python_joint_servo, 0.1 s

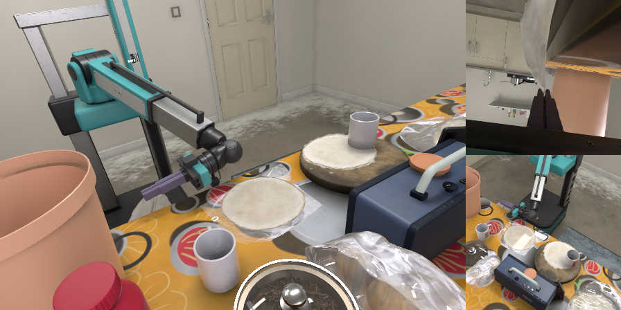R joints -24 71 189 -77 -108 -68, 676 4 817, 4 -99 -11, 100 4 0, 2. Torso joints 552. Camera 1330 -21 1246, -79 35 -50, 47 87 -12
arm.servo_j([-0.413, 1.246, 0.189, -1.340, -1.888, -1.188])
arm.gripper.move(0.002)
torso.move(0.552)

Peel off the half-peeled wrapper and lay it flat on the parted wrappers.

arm.servo_j([-0.413, 1.246, 0.190, -1.340, -1.890, -1.188])
arm.gripper.move(0.000)
